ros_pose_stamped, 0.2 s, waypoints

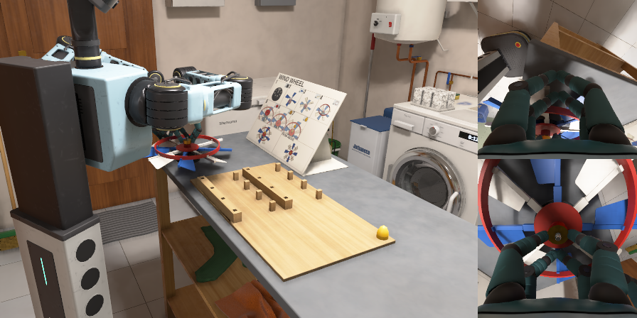R 465 35 77, 0 0 -100, -48 88 0, 24, tips 17 -19 130, 19 21 131, -19 4 131, -19 -6 131. L 502 184 46, -3 -17 -98, 99 -15 0, 0, tips 19 5 130, 19 -8 130, -19 -4 129, -19 8 131. Base. Camera -609 -862 553, 78 50 -37, 54 -84 0
right_pose: {position: {x: 0.4648, y: 0.0346, z: 0.0768}, orientation: {x: 0.247, y: -0.969, z: 0.000, w: 0.002}}
right_gripper: {position: 0.0238}
right_thumb: {thumb_x: 0.0167, thumb_y: -0.0186, thumb_z: 0.1304}
right_index: {index_x: 0.0186, index_y: 0.0214, index_z: 0.1305}
right_middle: {middle_x: -0.0186, middle_y: 0.0044, middle_z: 0.1308}
right_ring: {ring_x: -0.0186, ring_y: -0.0062, ring_z: 0.1308}
left_pose: {position: {x: 0.5019, y: 0.1840, z: 0.0462}, orientation: {x: 0.755, y: 0.650, z: -0.066, w: 0.056}}
left_gripper: {position: 0.0000}
left_thumb: {thumb_x: 0.0186, thumb_y: 0.0051, thumb_z: 0.1302}
left_index: {index_x: 0.0186, index_y: -0.0080, index_z: 0.1304}
left_middle: {middle_x: -0.0186, middle_y: -0.0044, middle_z: 0.1287}
left_ring: {ring_x: -0.0186, ring_y: 0.0084, ring_z: 0.1306}
base: {forward: 0.0000, left: 0.0000, turn_left: 0.000}

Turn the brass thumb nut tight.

right_pose: {position: {x: 0.4656, y: 0.0346, z: 0.0772}, orientation: {x: 0.242, y: -0.970, z: 0.000, w: 0.001}}
right_gripper: {position: 0.0288}
right_thumb: {thumb_x: 0.0167, thumb_y: -0.0226, thumb_z: 0.1304}
right_index: {index_x: 0.0186, index_y: 0.0244, index_z: 0.1305}
right_middle: {middle_x: -0.0186, middle_y: 0.0084, middle_z: 0.1308}
right_ring: {ring_x: -0.0186, ring_y: -0.0102, ring_z: 0.1308}
left_pose: {position: {x: 0.5015, y: 0.1844, z: 0.0457}, orientation: {x: 0.755, y: 0.649, z: -0.066, w: 0.055}}
left_thumb: {thumb_x: 0.0186, thumb_y: 0.0039, thumb_z: 0.1301}
left_index: {index_x: 0.0186, index_y: -0.0044, index_z: 0.1289}
left_middle: {middle_x: -0.0186, middle_y: -0.0053, middle_z: 0.1290}
left_ring: {ring_x: -0.0186, ring_y: 0.0046, ring_z: 0.1284}
base: {forward: 0.0001, left: 0.0001, turn_left: 0.000}
